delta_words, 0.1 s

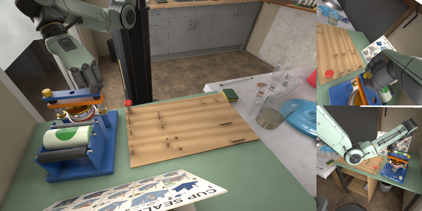R -230 296 409, 0 100 -1, 74 0 -67, 21, tips 20 35 149, 31 76 150, 8 75 150, -13 48 79. Camera 1328, -1 69 72, 100 1 0

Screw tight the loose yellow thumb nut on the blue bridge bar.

R right 1 away 1 tipaway 1 ccw 9 close 2t499502499i500499500m500499500r500500499
